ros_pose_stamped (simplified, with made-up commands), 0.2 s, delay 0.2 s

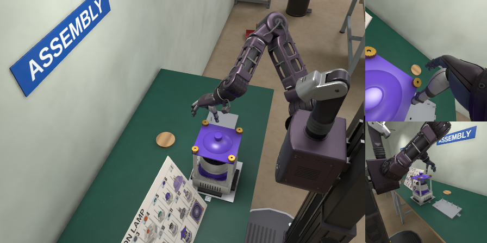R 410 -93 284, 0 0 -100, 100 -8 0, 80, tips 13 -6 104, 20 86 105, 5 86 106, -9 34 55, -18 33 49. Base. Camera 213 659 1124, 24 -62 -74, -95 -32 -3
pose: {position: {x: 0.4104, y: -0.0931, z: 0.2840}, orientation: {x: -0.733, y: -0.680, z: -0.002, w: 0.001}}
gripper: {position: 0.0795}
thumb: {thumb_x: 0.0126, thumb_y: -0.0065, thumb_z: 0.1043}
index: {index_x: 0.0199, index_y: 0.0858, index_z: 0.1051}
middle: {middle_x: 0.0052, middle_y: 0.0855, middle_z: 0.1056}
ring: {ring_x: -0.0086, ring_y: 0.0341, ring_z: 0.0554}
little: {little_x: -0.0177, little_y: 0.0333, little_z: 0.0494}
base: {forward: 0.0000, left: 0.0000, turn_left: 0.000}

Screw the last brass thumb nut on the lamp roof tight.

pose: {position: {x: 0.4104, y: -0.1471, z: 0.3200}, orientation: {x: -0.734, y: -0.679, z: -0.001, w: 0.000}}
gripper: {position: 0.0806}
thumb: {thumb_x: 0.0132, thumb_y: -0.0103, thumb_z: 0.1034}
index: {index_x: 0.0198, index_y: 0.0889, index_z: 0.1043}
middle: {middle_x: 0.0051, middle_y: 0.0894, middle_z: 0.1054}
ring: {ring_x: -0.0087, ring_y: 0.0343, ring_z: 0.0553}
little: {little_x: -0.0174, little_y: 0.0333, little_z: 0.0496}
base: {forward: -0.0002, left: 0.0001, turn_left: 0.000}
